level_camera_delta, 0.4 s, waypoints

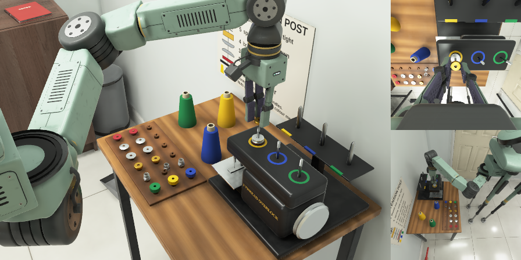R 121 500 723, 0 100 0, 50 0 -86, 22. Base. Camera 715, -2 59 80, 100 3 0

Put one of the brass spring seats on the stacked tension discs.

R500510500500499500494 B500500500
